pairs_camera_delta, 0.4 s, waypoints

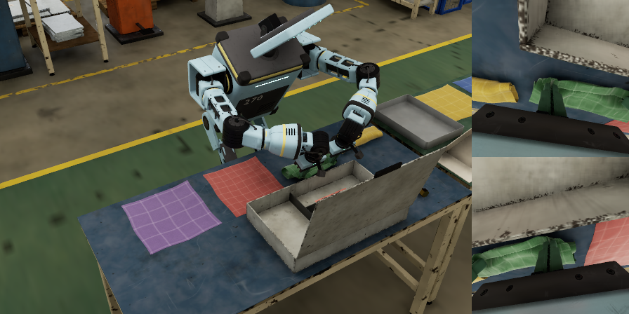R 267 65 1960, -18 55 82, -85 32 -41, 2. L 397 9 2030, -17 55 82, -86 32 -40, 2. Base. Camera 1272, -1 -80 -61

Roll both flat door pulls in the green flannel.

R: position x=-1 y=+2 z=-1 rotation rx=-0.5 ry=+0.1 rz=-0.2 grip=+16 | L: position x=+2 y=+1 z=+2 rotation rx=-0.4 ry=+0.1 rz=-0.1 grip=+16
